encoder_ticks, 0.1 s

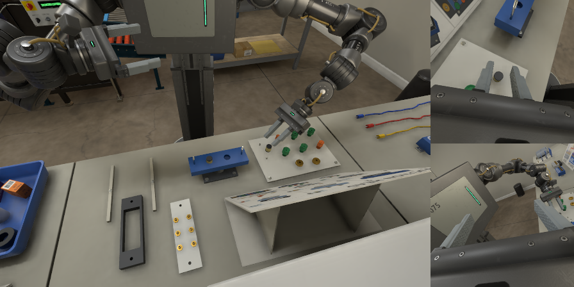R joints 56 31 -29 115 -66 46 -93, 377 -63 1210, -51 86 -7, 83 48 -29, 110. L joints 12 75 -37 125 -36 -1 -124, 397 300 892, 34 -65 -68, -88 -47 1, 31. Torso joints 763. Camera 867 92 1429, -64 2 -76, 2 100 0
2682,2400,1718,3357,1299,2568,985,110,2186,2905,1630,3467,1638,2035,636,31,763

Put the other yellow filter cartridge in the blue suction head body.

2682,2400,1719,3357,1300,2568,985,110,2180,2902,1627,3462,1643,2033,627,31,763
